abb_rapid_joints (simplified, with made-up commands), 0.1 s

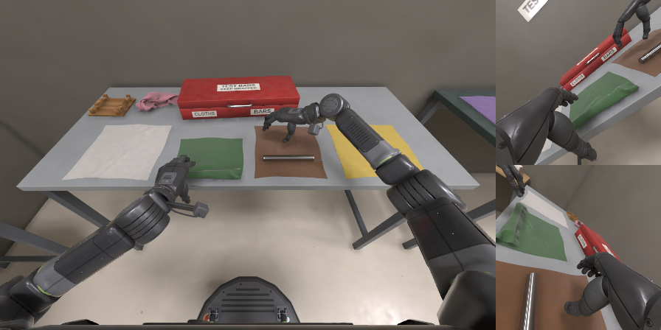R joints 61 29 -50 67 91 -55 -43, 620 -106 932, 14 27 -95, 47 83 31, 70, tips 15 7 125, 21 95 126, 4 90 125, -13 90 121, -28 91 109. L joints 15 45 -39 141 -6 -78 57, 406 179 928, 43 -1 -90, -90 2 -43, 96, tips 15 12 123, 21 -106 124, 4 -106 125, -13 -107 122, -28 -105 102. Torso joints 309. Base. Head 0 49. Camera 84 0 1395, 64 0 -77, 0 -100 0
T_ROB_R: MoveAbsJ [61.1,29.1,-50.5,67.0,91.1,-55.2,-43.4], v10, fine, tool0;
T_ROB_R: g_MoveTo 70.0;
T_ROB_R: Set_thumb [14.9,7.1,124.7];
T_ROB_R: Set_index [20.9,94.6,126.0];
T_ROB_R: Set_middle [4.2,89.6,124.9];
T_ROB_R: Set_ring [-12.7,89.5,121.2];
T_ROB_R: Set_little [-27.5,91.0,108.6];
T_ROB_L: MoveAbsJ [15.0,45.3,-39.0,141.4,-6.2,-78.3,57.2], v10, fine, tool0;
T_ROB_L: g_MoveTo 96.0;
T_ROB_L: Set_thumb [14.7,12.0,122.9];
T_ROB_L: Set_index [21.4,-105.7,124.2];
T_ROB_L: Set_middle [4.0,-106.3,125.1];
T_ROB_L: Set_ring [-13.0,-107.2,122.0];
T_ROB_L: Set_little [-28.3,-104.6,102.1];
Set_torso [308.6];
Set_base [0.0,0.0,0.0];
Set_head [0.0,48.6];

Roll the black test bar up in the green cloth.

T_ROB_R: MoveAbsJ [64.0,24.5,-47.3,52.2,98.6,-62.4,-60.7], v600, fine, tool0;
T_ROB_R: g_MoveTo 65.0;
T_ROB_R: Set_thumb [15.0,7.3,124.2];
T_ROB_R: Set_index [20.9,88.7,125.5];
T_ROB_R: Set_middle [4.2,86.5,124.9];
T_ROB_R: Set_ring [-12.5,87.1,121.2];
T_ROB_R: Set_little [-27.2,89.6,108.7];
T_ROB_L: MoveAbsJ [13.6,43.6,-40.6,142.3,-10.9,-79.4,57.7], v80, fine, tool0;
T_ROB_L: Set_thumb [14.7,12.2,123.5];
T_ROB_L: Set_index [21.4,-105.2,124.0];
T_ROB_L: Set_ring [-12.9,-107.3,122.0];
T_ROB_L: Set_little [-28.1,-104.7,102.3];
Set_base [-0.1,-0.1,0.0];
